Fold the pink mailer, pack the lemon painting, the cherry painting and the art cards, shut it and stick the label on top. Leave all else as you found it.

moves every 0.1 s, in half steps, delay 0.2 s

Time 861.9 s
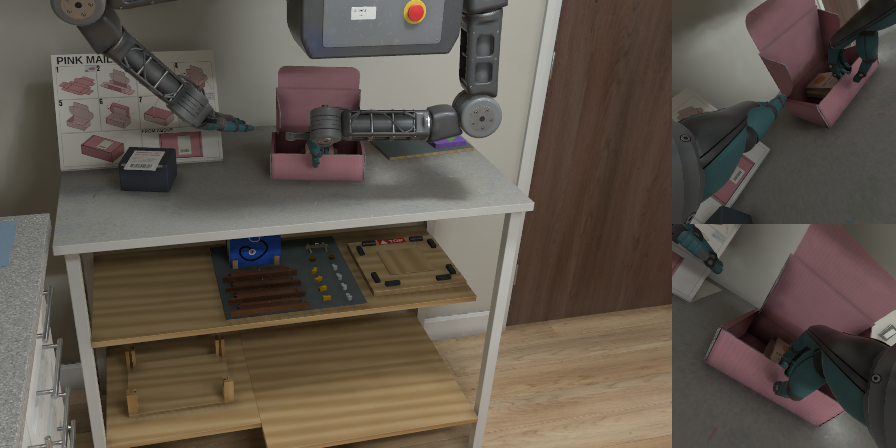C528 R497691695499595531495469595015t515532624i521563625m504561625r487563621e591646667 L443686686508598519463521410028t556396574i526359601m504346602r482355598e384576617

Rt500505500i500496500m500495500r500496500
Rt500505500i500496500m500495500r500496500
Rt500505500i500496500m500494500r500496500
Rt500505500i500495500m500500499r500496500
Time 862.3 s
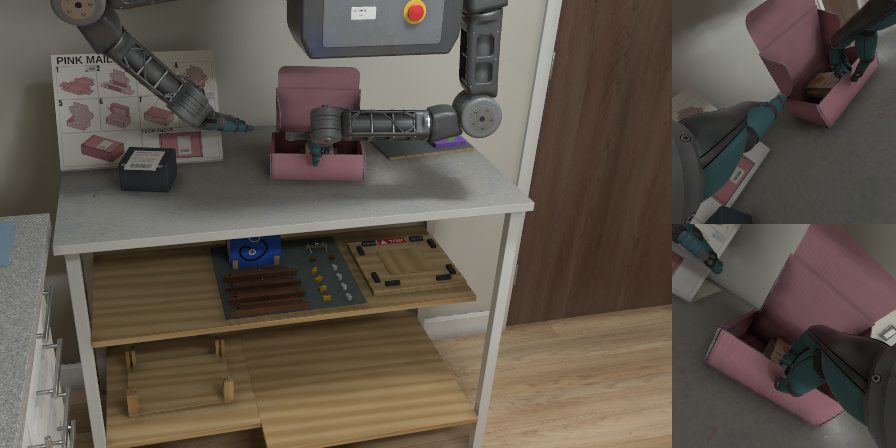C528 R497691695499595531495469595004t515538625i521558625m504555626r487559621e591646667 L443686686508598519463521410028t556396574i526359601m504346602r482355598e384576617

Rt500500499i500495500r500496500
Rt500500499i500495500r501500500
Rt501509497i500497498m501494498r500499500
Rt502521493i499492496m501492498r500498499
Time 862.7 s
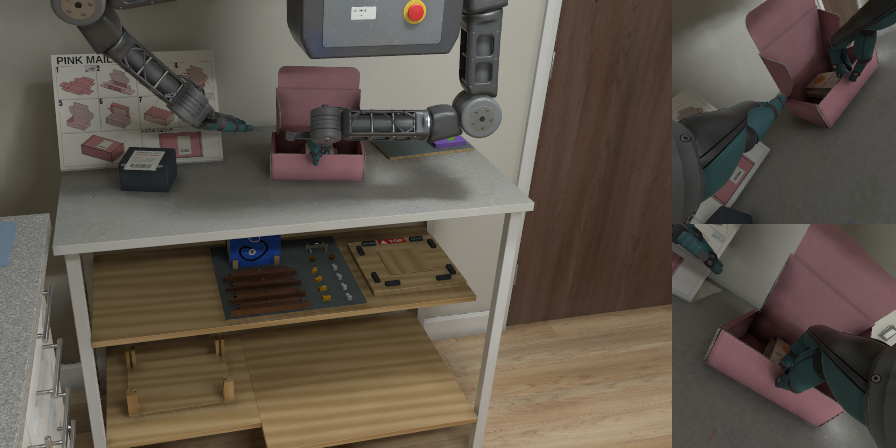C528 R497691695499595531495469595002t515538624i521554626m504556625r487556622e591646667 L443686686508598519463521410028t556396574i526359601m504346602r482355598e384576617

Rt503530487i499487493m501490496r500496499
R499488508490500500500i499485493r501496498
R497468520474502499500m500489495r501495498
R496458538472500499500e499500518 L501500502
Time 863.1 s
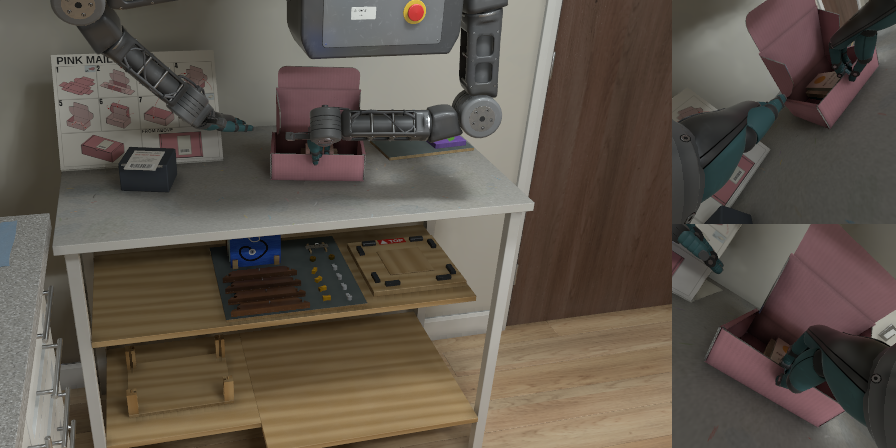C528 R497691695499596529495471596000t515542624i521554625m504554626r487556622e591646667 L443686686508598519463521410028t556396574i526359601m504346602r482355598e384576617

R494468549479498498500r500496498e497500530
R495484564490496500500
R492494570497494500500
R489498580500492500500r500499500
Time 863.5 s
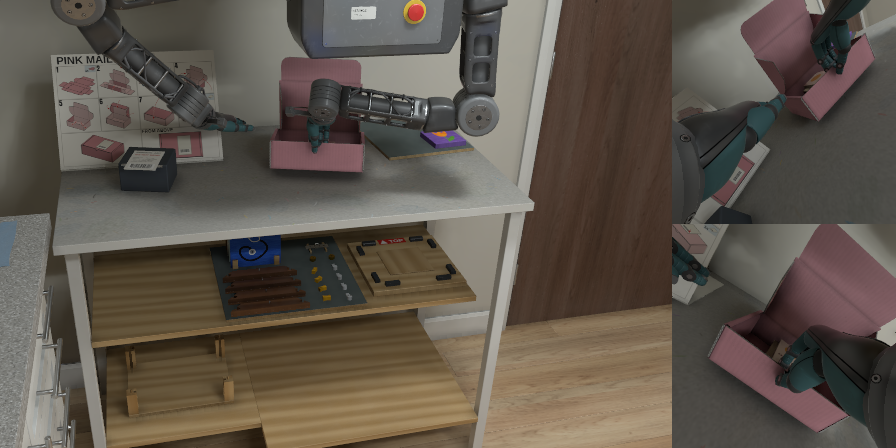C528 R496685704499599514494486599000t516541624i522554625m503553625r487553621e590646671 L443686687508598519463521410028t556396574i526359601m504346602r482355598e384576617

R490498587502492499500
R490500594501492502500e496496552 L503486525500496500500
R489500600501492502500i498483492r501498500e496492558 L510468560503490500500
R487498604500490500500 L515452591504488499500
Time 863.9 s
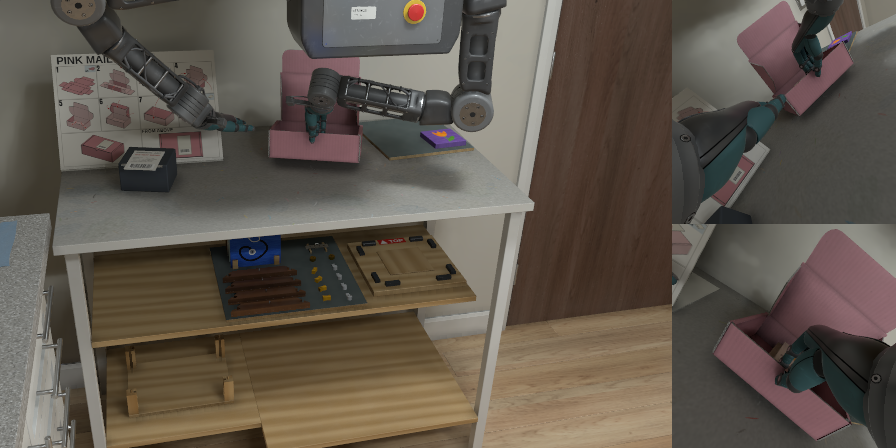C528 R494685720499599513488487598000t516542624i522555625m503552625r487553621e589646680 L443685688508598519463521409028t556396574i526359601m504346602r482355598e384576617

R487498604500490500500 L515446598504486499500
R486498600501490502500 L515446598502486499500
R488498598501492502500 L515446598502486499500
R488498591501492502500t498528487i492483492r500497499e488484551 L515448598503486500500
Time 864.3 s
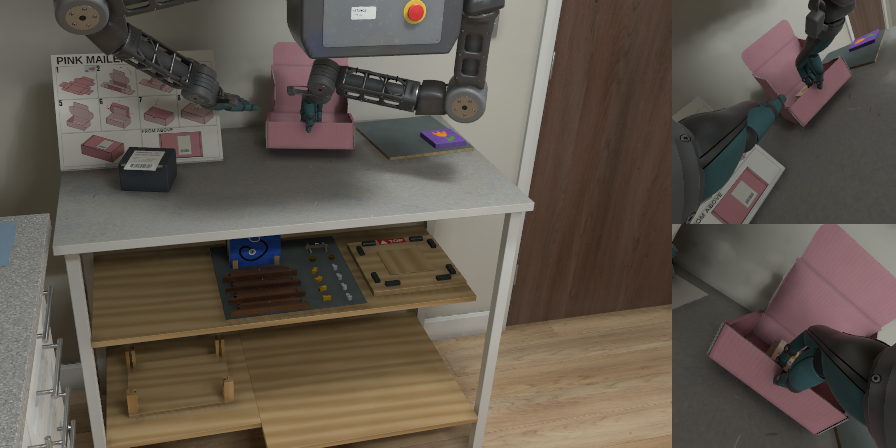C528 R492685741498599513482487597000t519541625i528554625m503552625r488552621e587644691 L446675706506597522472523407028t556396574i526359601m504346602r482355598e384582619

R490498584502492499500e490484550 L515448598504486499500
R493498572502492499500e491484542 L523446595504486499500
R492498560501494502500e491488532 L530444595503486500500
R495506541507496502500 L544442587503486500500
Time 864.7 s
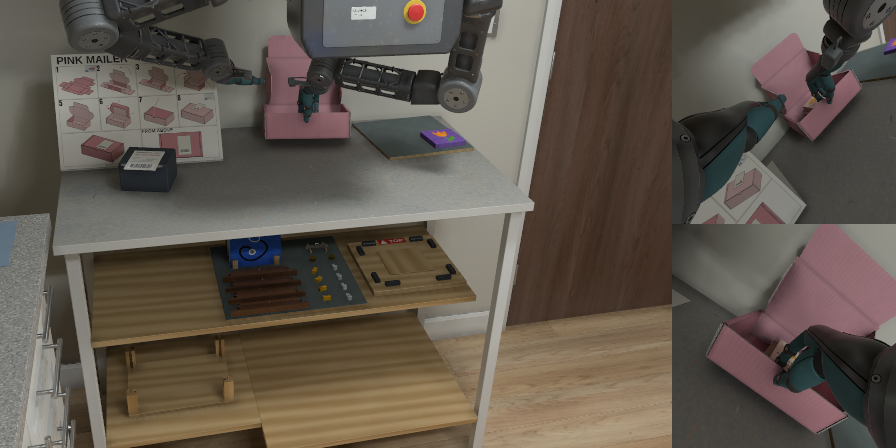C528 R490685758498599513477487596000t519541625i528553625m503552625r488552621e584641700 L449665726504597524481524405028t556396574i526359601m504346602r482355598e386594625

R498518521516498505500t498529486i492483491m502490494r501495498 L557440580503486498500
R501528504522500506500 L570440568503486498500
R501530504526500508500i494485492 L579440563503488500500e554572590
R502522506522500506500i497488494m501491495 L586442556503488500500e563566595
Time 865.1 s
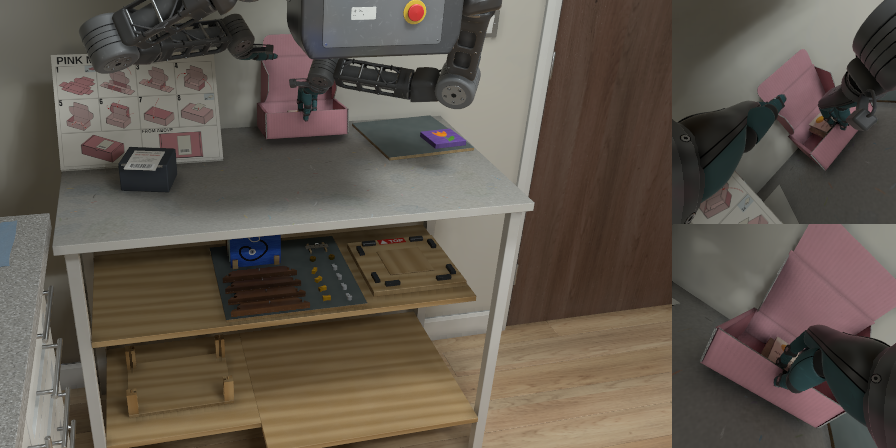C528 R489689763495598521475479594000t516539625i522552624m503552625r488553622e585641701 L460653742503597526491526404028t555396574i526359601m504346602r482355598e393609639

Rt501529487i500490495 L586442553503486500500e571558599
Rt501514495i502494498m501496498r500498499 L567456540503490500500
R502500509t501500500i501500500m501500500r500501500 L535476521503496500500
Rt500498500i500502500m500503500r500503500
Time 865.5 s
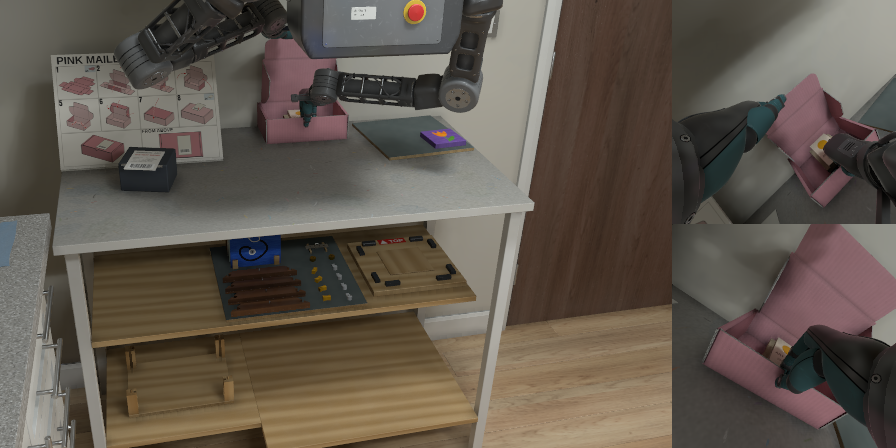C528 R489691763492595529475470592000t515538625i520552624m504552625r488553622e586641699 L476642752501596527499527404028t556396574i526359601m504346602r482355598e406621658

Rt500497500i500505500m499505500r500505500 L498500501
Rt500491499i500513501m499513500r500508500
Rt500492498i500510501m500511500r500509500
Rt500493498i500507501r500508500
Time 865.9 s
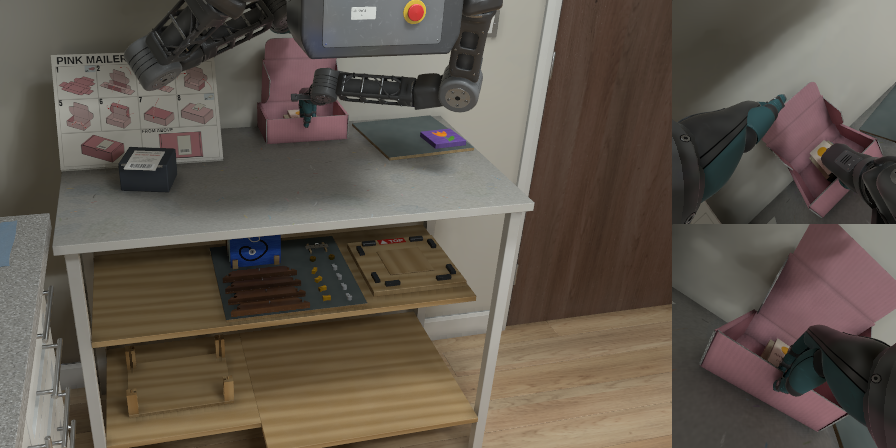C528 R489691764492595530476469592011t515532626i520557624m503557625r488558622e586641699 L477641753500596528499528404028t556396574i526359601m504346602r482355598e407621659

Rt500498499i501503500
Rt500501500
Rt500500501i500503500m500503500r499503500
R499472496t500493500i500510500m500509500r499509500
R501430494t500493500
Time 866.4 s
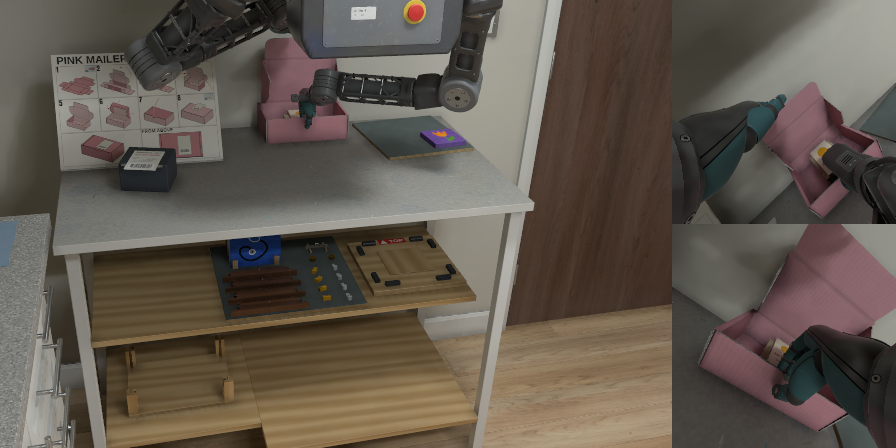C528 R489691764492595530476469592023t515527624i521565625m504565625r488566622e586641699 L477641753500596528499528404028t556396574i526359601m504346602r482355598e407621659

R512430486510498503500r500506500
R531474477522494506500
R544520465530490510500
R547530466534488512500e575498470
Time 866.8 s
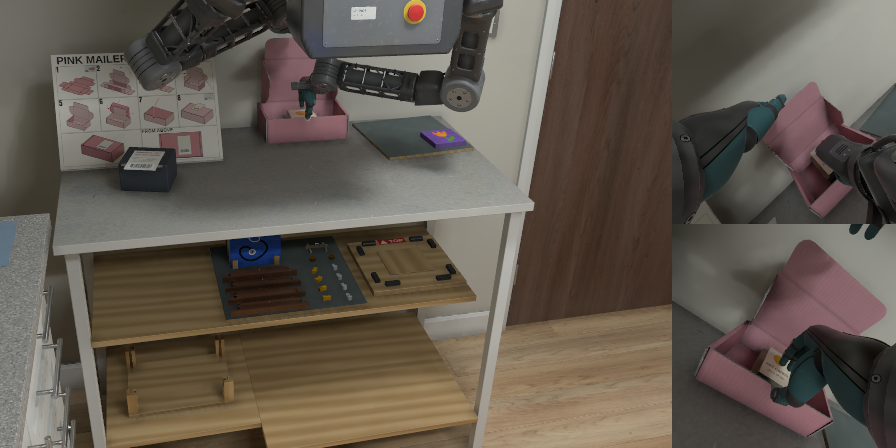C528 R490681762491594534476465590039t515520624i521574625m504574625r487574622e591641697 L477641753500596528499528404028t556396574i526359601m504346602r482355598e407621659

R545530467537486513500e568494475
R545528470537486513500
R544528472535486514500
R541524475535488514500
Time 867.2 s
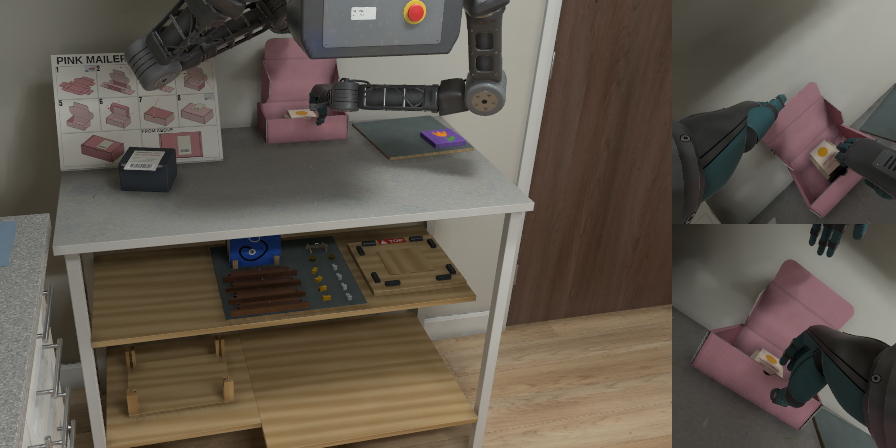C528 R499685757480582554472443577039t515520624i521575625m504574625r487575622e605641692 L477641753500596528499528404028t556396574i526359601m504346602r482355598e407621659

R530518480527490510500
hold
L500500500
hold
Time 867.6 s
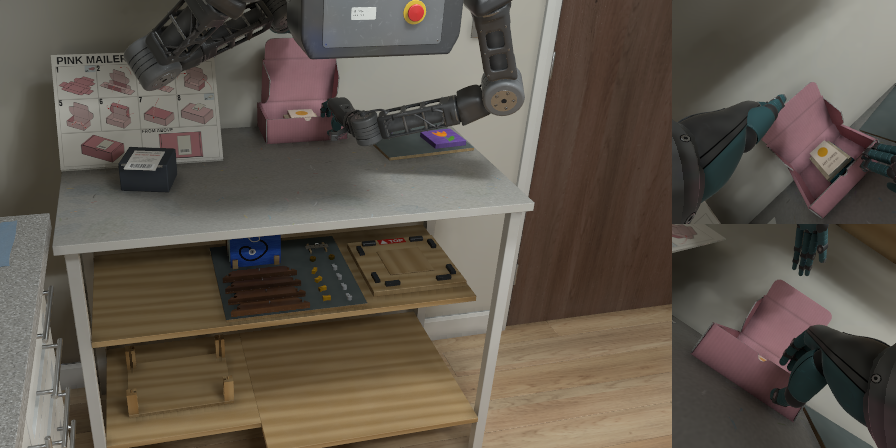C528 R506689752469567567472426561039t515520624i521575625m504574625r487575622e610639690 L477641753500596528499528404028t556396574i526359601m504346602r482355598e407621659

R500500500
hold
Rt517507501i501512501m500506502r500502500
Rt543528492i502533496m500524503r499514502
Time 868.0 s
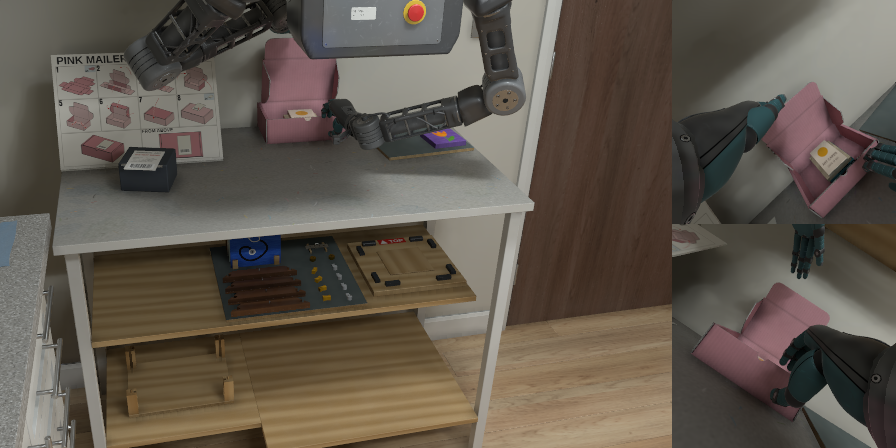C528 R506689752469567567472426561039t515520624i521575625m504574625r487575622e610639690 L477641753500596528499528404028t556396574i526359601m504346602r482355598e407621659

Rt552549476i504552485m500557493r498535498
Rt534563459i505555472m501561484r497551488
Rt501560456i503532480m501546480r496553476
Rm501521486r497534479
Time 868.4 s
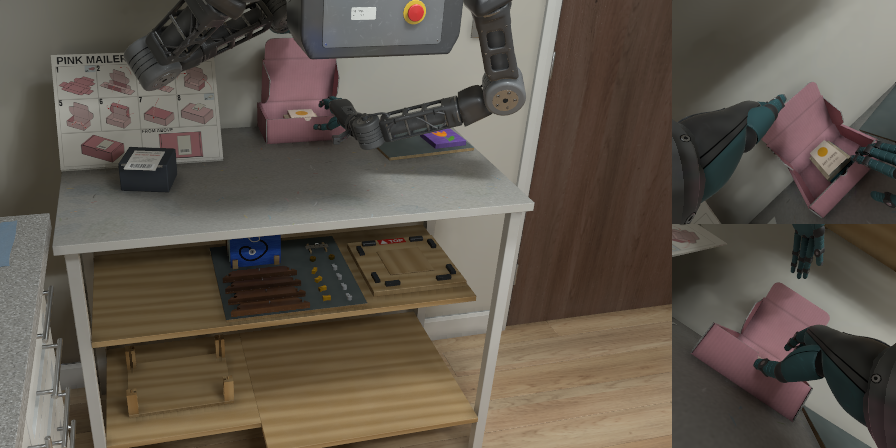C528 R506689752469567567472426561047t570564604i525626612m504626622r485609620e610639690 L477641753500596528499528404028t556396574i526359601m504346602r482355598e407621659

Rt491517486i501506494m500510491r499511491
Rt495505497m500508493r500506494
R496500505t495503500m500506494r500504496 L498502507
R487496527t495501502i500501498 L491508529
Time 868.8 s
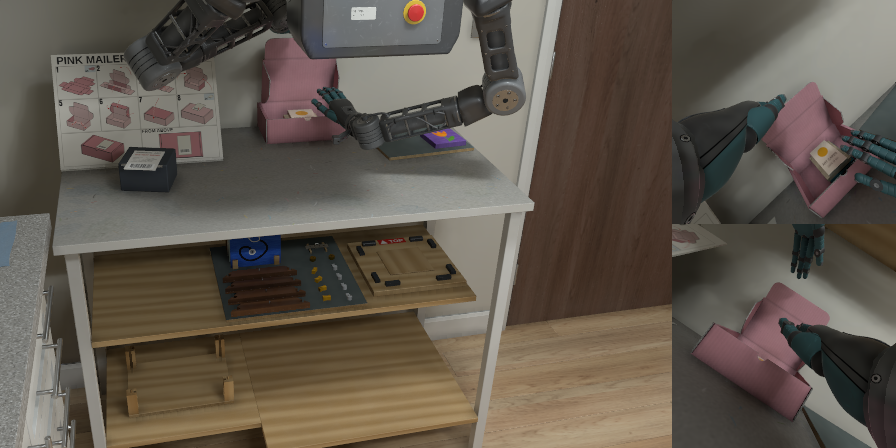C528 R506689752469567567472426561030t561602574i527643598m504650605r483641601e610639690 L477641753500596528499528404028t556396574i526359601m504346602r482355598e407621659

R477492547t497501500i500501498 L485514551
R472488560t501500500 L480518564
R471488559t500501499i500501498 L482520556
R475484561i500502497 L493526520
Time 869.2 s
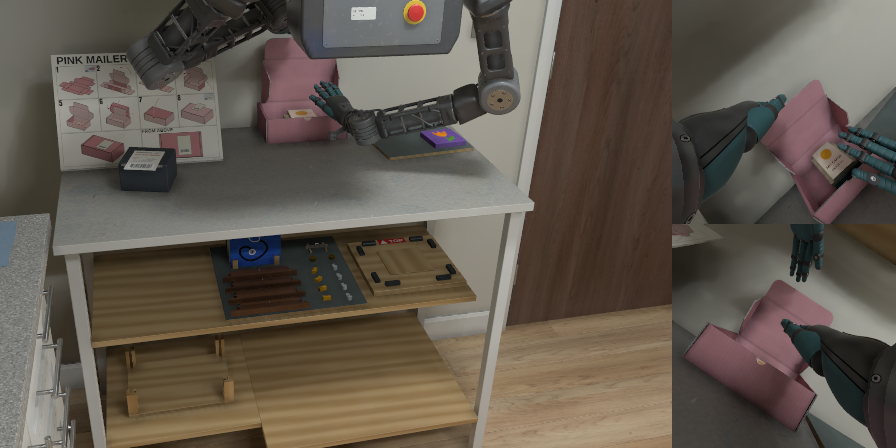C528 R502688760469567567472426561029t556603575i527642599m504653602r483645597e606640693 L475644761500596527499527404028t556396574i526359601m504346602r482355598e409621662

R480484554i500502497 L504530482
R489490533t501500500 L512532456
Rt500499500 L512528452
L513526450e493504468
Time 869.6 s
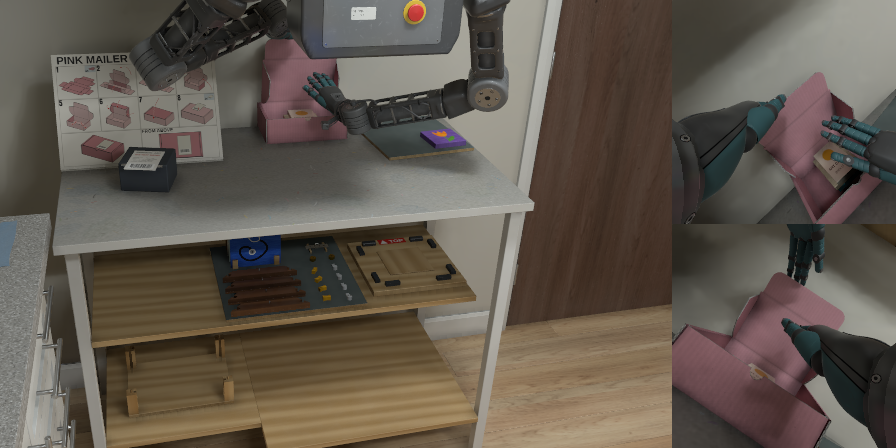C528 R498685770469567567472426561028t556604574i526641600m504653602r483645597e601639697 L474649761500596528499528404029t556396574i526358599m504346602r482355598e409623660

Rt497501500 L512532449500498500500i501498497e494504465
Rt493503500 L512554449506500501500e496512451
R500502500t498501500 L512578452513500500500i501499497e502520436
R500510503t499500500 L510588463520500500500i500503502
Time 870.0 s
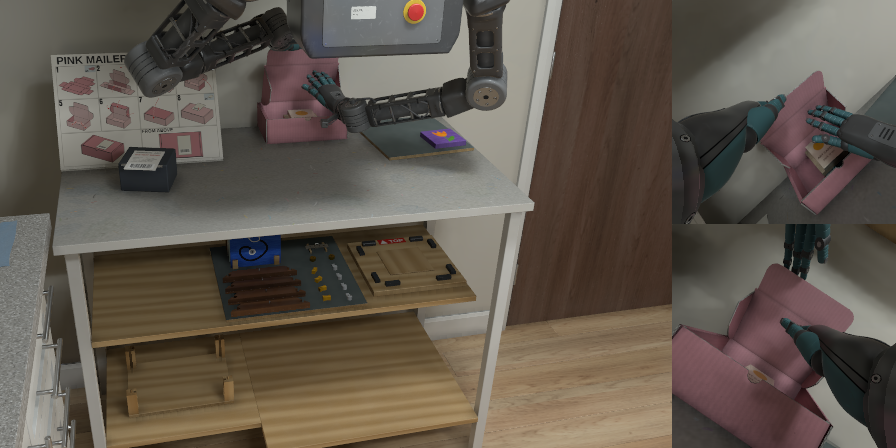C528 R498685770469567567472426561028t555604574i526641600m504653602r483645597e601639698 L477655751500595531499531405030t556396574i527356596m504346602r482355598e408624652

R497520512t503499500 L506586481524500499500i500504503m500499499
R495536524500500500500 L501582502527500500500i500504503
R498546521 L496576518528500501500i500505503m500501500
R519534481e508500497 L495568531530498500500i500504502m500500499e543532484
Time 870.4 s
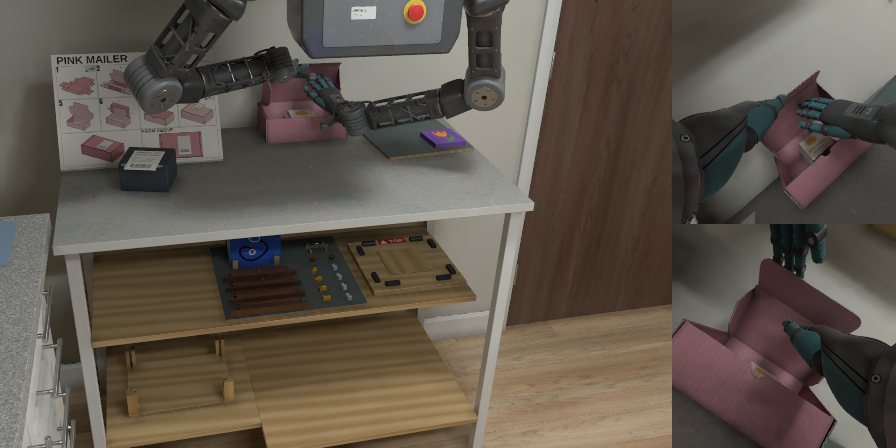C528 R497689772469567568472426561028t555604574i526641600m505653602r483645597e599640698 L479669747501587549499549413031t556396574i527355595m505345600r482355597e412629639

R540516433 L495560536530498500500i499502499m500501500
R554504405495498496500 L496552535529500499500i499500498m500501501
R555494402488498494500 L498542531524500499500
R552476409484496492500 L497526522514500499500i500500501r500501502
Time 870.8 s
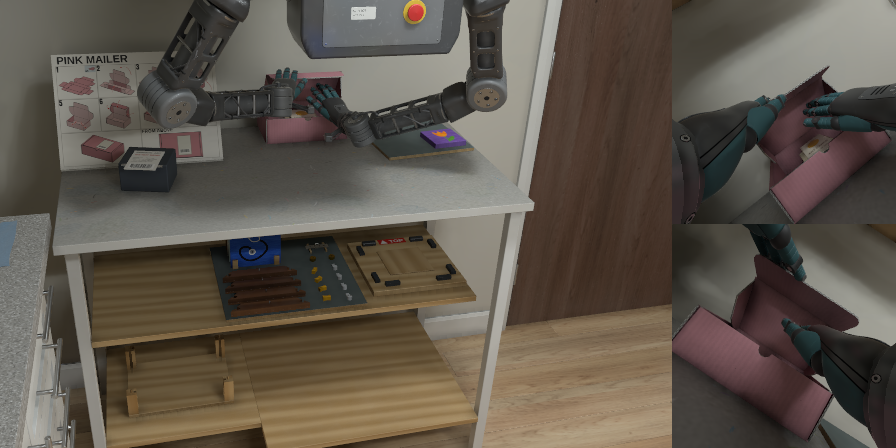C528 R504694762469568567471426561028t556604574i526641600m505653602r483645597e605639694 L478680754501574567499567426029t556396574i527357595m505346601r482354596e421636637

R548458420480496490500e583472474 Li500500503
R534430452476496488500e572466497 Li500501504
R516408488475496486500e551464519 Lr500505505
R501398524474494485500e529466543 Lm500502503
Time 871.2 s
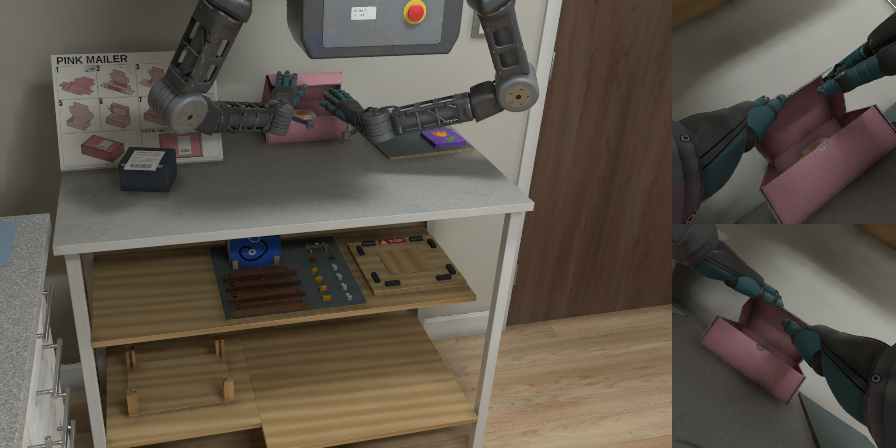C528 R513686747473578556465438570028t556604574i526641600m505653602r483645597e621635689 L478682757501568573499573432031t556396574i527355595m505346600r482352594e424637638

R487394550475494486500e507470567 Li500502503r500505505
R473398572475494486500m499512488
R465410583475494486500m499520482 Lm500504505r500507508
R453430592478492487500m499526476 Lr501508510
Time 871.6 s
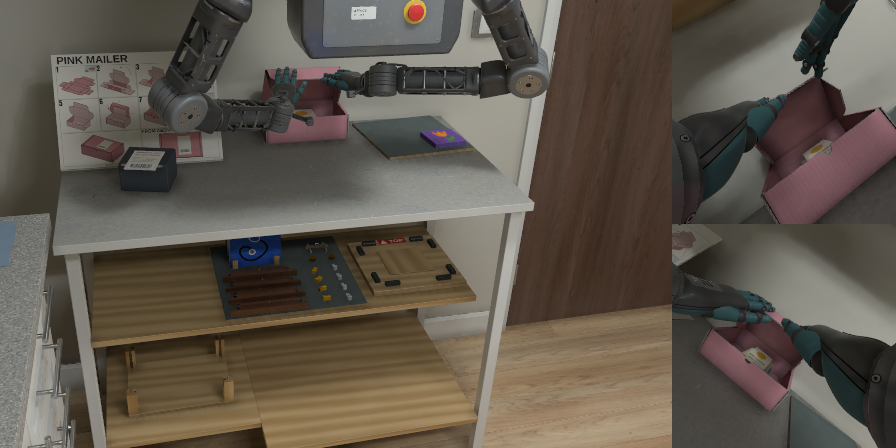C528 R512669752480590538456457579018t556604574i526641600m505632620r483645597e623629700 L477680758500568573499573432034t556396574i526352591m504343597r481351591e423637638

R451462588475494486500m499515484 Lm500505506r500508509
R456502575476494488500m500501498e438484568 Li500500499m500504505
R467526557481496491500m501500500e452488546 L499506498i500499498r500505506
R487544520492498496500 L502514489492500499500i500499499r500505506
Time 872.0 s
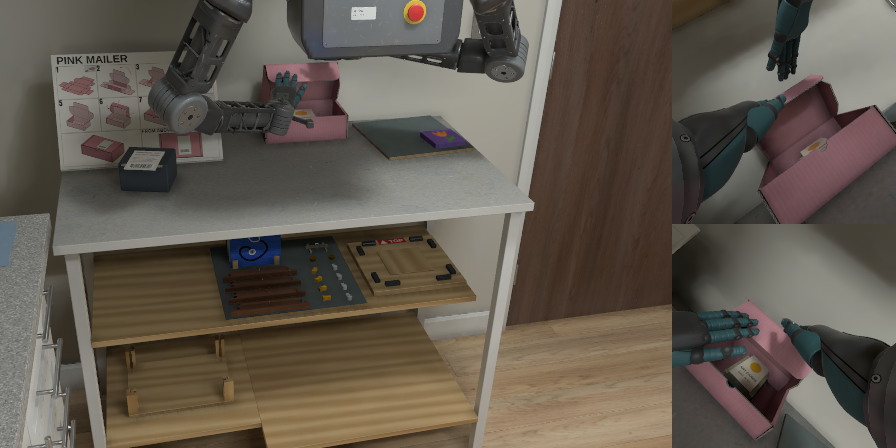C528 R503661768487597521449475582029t556604574i526641600m504655600r483645597e611625716 L478682757501569573499573431029t556396574i527357598m505346602r483355597e424637638

R499548486m500501498 L502524476484500499500m499504504
R511550457504500502500 L506534461477500499500r500504505
R513550450505500504500 L507542452473500500500r500503503
R515556447505500504500m500501498 L509546451470500500500m499502502r500503503
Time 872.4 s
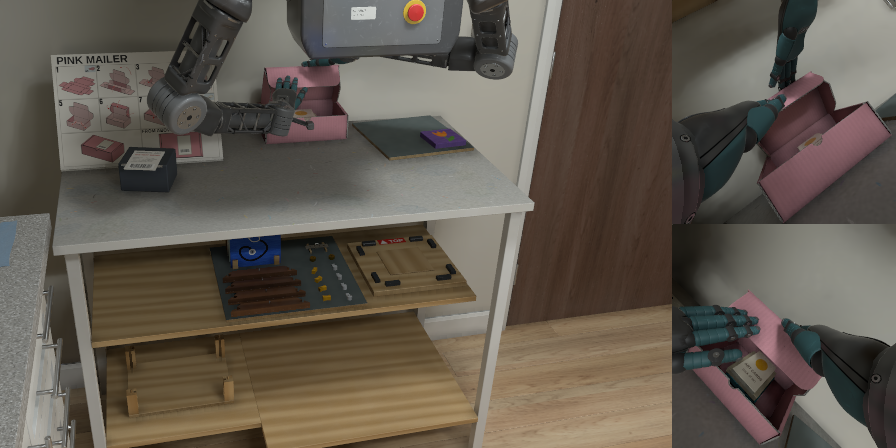C528 R502669768488598519448478582029t556604574i526642598m504653603r483645597e610627715 L478686752501573568499568427029t556396574i527356597m505348604r483357600e423637635

R513558450504500502500m500501498 L506546458470500500500m499502501r500501500
R511560457504500502500i501502497m500502497 L503542468472500499500m499502501r500502501
R508562464504500502500e508514467 L501538474473500500500r500497496
R506560471504500502500i501502497m500503496e504514472 L500532480473500500500m499503504r500496496
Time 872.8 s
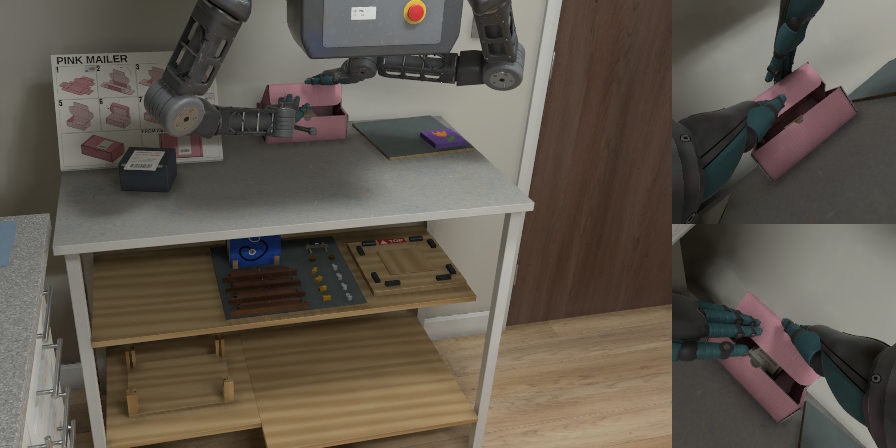C528 R505680758486597522448474582028t556604574i526643598m504651605r483645597e613631707 L480695742501584554499554416029t556396574i527356597m505347602r483360602e423637631

R505552479504500502500i501502497e501512477 L500526480476500501500m499503503
R502536486i501502496 L508516460m499502502r500498498
R502524493i501502496m500502497 L512502436490498500500m498499499
R502528493501500502500i501502495m500503497 L511480417490498500500m499497497e474478457
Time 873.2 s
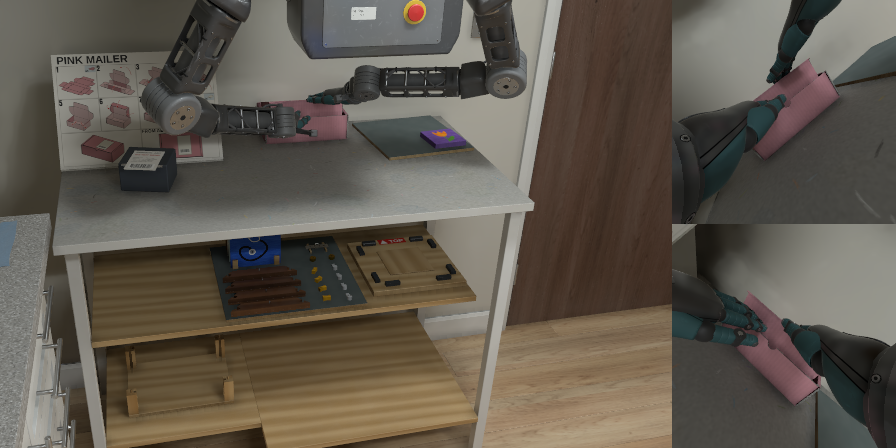C528 R506690754485596525449471581028t556604574i527643598m504651605r483645597e613633702 L481700736501591542498542409027t556396574i527356597m505352607r483356598e421636631

R504538492i501503494m500503496 L501458417487500500500m500496497
R506534488495500496500i501504493 L497446418486500501500m501497497
R511524484488500491500i501504493m500502497 L497446418483500500500
R514518482482500489500i500503495 L498446417483500500500
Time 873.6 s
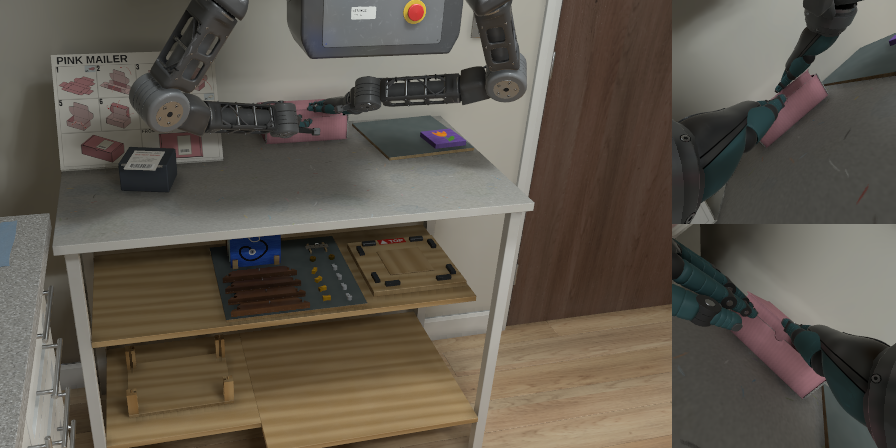C528 R506696752484596525449471581030t556604574i527644596m504653602r483645597e613634700 L482694719500594535499535406030t556396574i527356597m504347603r483355597e415630622

R513516480483500490500i500501498m500500498 L497452425486500501500
R509510488490500493500i500500499m500500498 L499470451
R507504492m500500498 L500490483497500500500
R514484492i499500500m500499499
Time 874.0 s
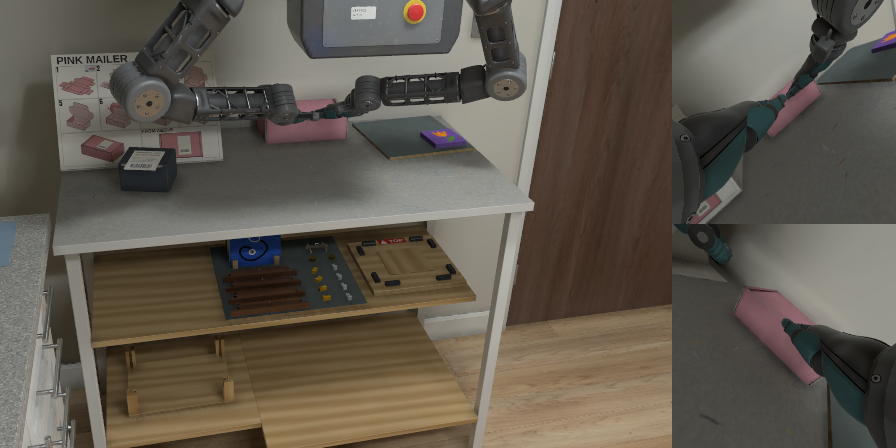C528 R508698749490598516448481583031t556604574i527644596m504656599r483646596e613634701 L481684705500596527499527404030t556396574i527356597m504347602r483355597e409623616

R521464492m500500498
R525448494i500502498m500501496
R526446498m500502497
R537458503497496500500i501502497e543466515 L500500500
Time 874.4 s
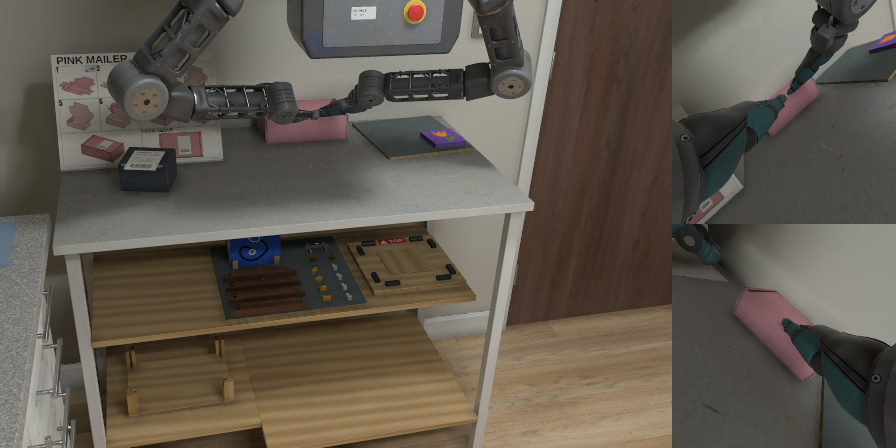C528 R512692748491598515447482583030t556604574i526643597m504655600r483645597e617631701 L481684705500596526499526404030t556396574i527356597m504347602r483355597e408623616

R550472508496492498500i500500499m500498503
R558478512495490496500i500499501
R553482508495492496500i500499502
R534488505
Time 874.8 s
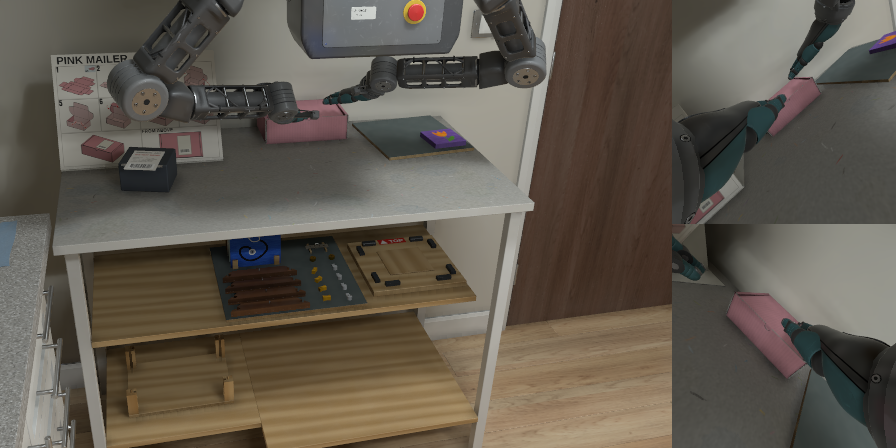C528 R521685749492599513443485581030t556604574i527645595m504654601r483645597e627624704 L482684705500596526499526404030t556396574i527356597m504347602r483355597e408623616

Ri500499501
R499500498500498500500
hold
hold
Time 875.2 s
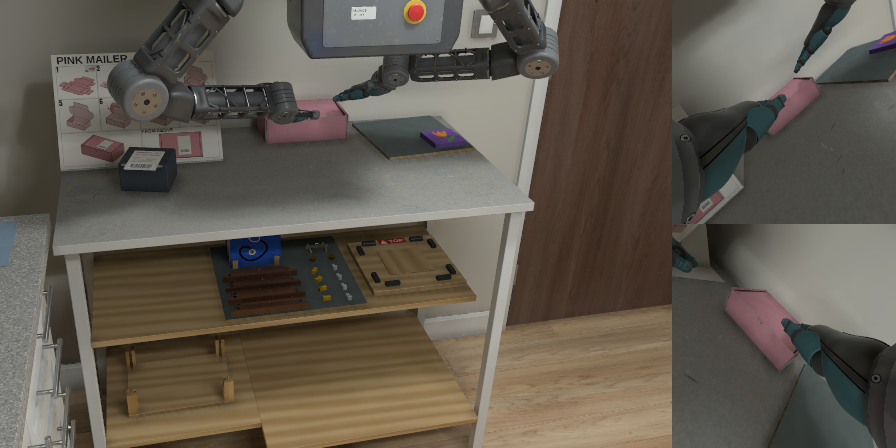C528 R525684749492599511442486580029t556604574i527643597m504654602r483645597e631620704 L481684705500596526499526404030t556396574i527356597m504347602r483355597e408623616

Li500499498
Lt504503502i500501501m500500501
Lt520522513i498510510m500507507r500502503
Lt520551532i496520517m500519515r502511511
Lt497578544i495528520m500534520r503523518
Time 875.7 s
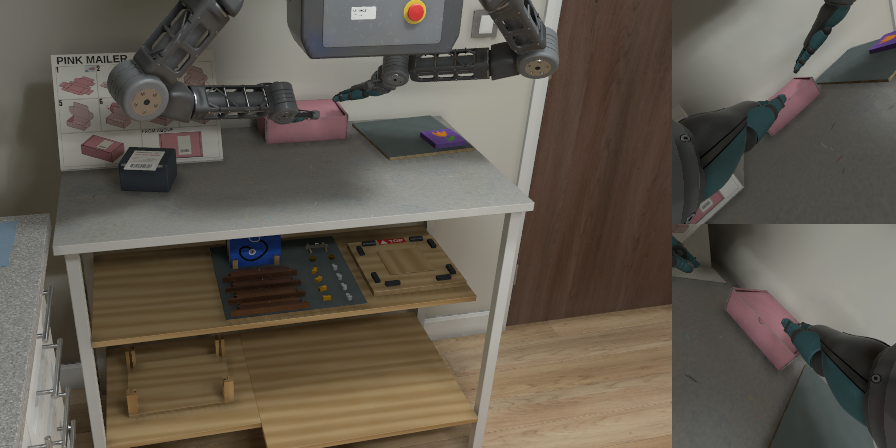C528 R525684749492599511441486580029t556604574i527644597m504654602r483645597e631620704 L481684705500596526499526404030t558398575i527358599m504346602r483355597e408623616

Lt452590538m500532515r504531519
Lt445565521i498515507m500528508r503525513
Lt456540503r502516506
Lt481518497
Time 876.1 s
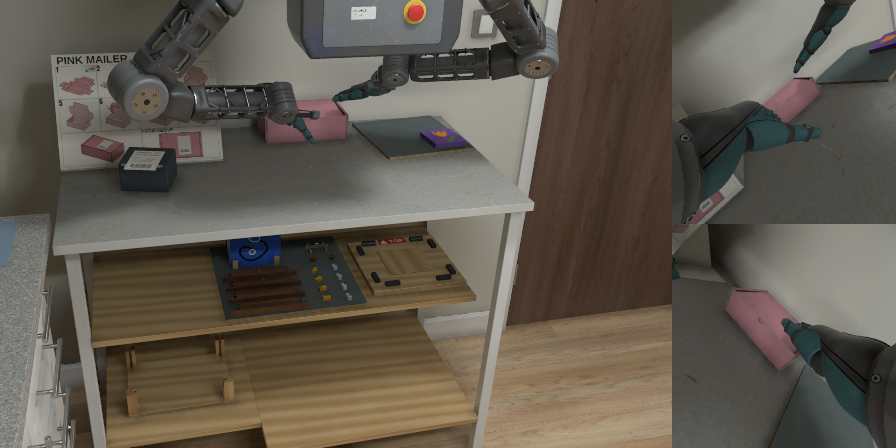C528 R525684749492599511441486580029t556604574i527644597m504654602r483645597e631620704 L481684705500596526499526404085t548485625i522388622m504383624r486383618e408623616

Lt491506498i500502501m499503500r500504501
R509494508495492496500 L483494480t496487500i500511500m499513500r500513501
R521486519489482488500 L457488452503500500500t498487501r500513500e454442474
R533480531487472482500 L435482429506500501500t499488500i500510499m500512500r500512500e435412466
